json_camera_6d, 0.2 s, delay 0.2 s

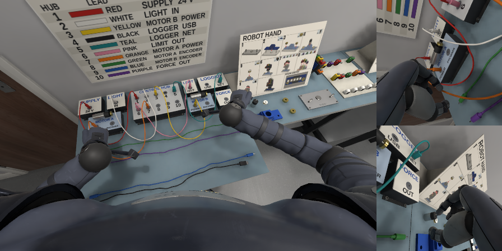R 227 -84 669, 49 25 84, 13 -97 22, 14, tips 15 27 124, 15 67 125, 6 44 74, -10 41 65, -21 40 59. L -344 77 590, -53 44 72, 15 89 -44, 10, tips 15 -29 124, 15 -64 125, 6 -43 74, -10 -40 66, -22 -39 60. Base. Head 0 63. Camera 667, 0 -45 -89
{"right": {"position": [0.227, -0.084, 0.669], "rotation": [-0.864, 0.002, 0.503, 0.126, -0.967, 0.219], "gripper": 0.014, "thumb": [0.015, 0.027, 0.124], "index": [0.015, 0.067, 0.125], "middle": [0.006, 0.044, 0.074], "ring": [-0.010, 0.041, 0.065], "little": [-0.021, 0.040, 0.059]}, "left": {"position": [-0.344, 0.077, 0.590], "rotation": [0.834, 0.129, 0.537, 0.146, 0.886, -0.439], "gripper": 0.010, "thumb": [0.015, -0.029, 0.124], "index": [0.015, -0.064, 0.125], "middle": [0.006, -0.043, 0.074], "ring": [-0.010, -0.040, 0.066], "little": [-0.022, -0.039, 0.060]}, "base": [0.000, 0.000, 0.000], "head": [0.000, 1.101]}

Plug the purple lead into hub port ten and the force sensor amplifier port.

{"right": {"position": [0.238, -0.048, 0.666], "rotation": [-0.790, 0.264, 0.554, -0.085, -0.941, 0.327], "gripper": 0.014, "thumb": [0.015, 0.026, 0.124], "index": [0.015, 0.067, 0.125], "middle": [0.006, 0.044, 0.074], "ring": [-0.010, 0.041, 0.066], "little": [-0.021, 0.040, 0.059]}, "left": {"position": [-0.357, 0.105, 0.594], "rotation": [0.744, 0.175, 0.645, 0.158, 0.892, -0.424], "gripper": 0.010, "thumb": [0.015, -0.029, 0.124], "index": [0.015, -0.064, 0.126], "middle": [0.006, -0.043, 0.074], "ring": [-0.010, -0.040, 0.066], "little": [-0.021, -0.039, 0.060]}, "base": [0.000, 0.000, 0.000], "head": [0.000, 1.100]}
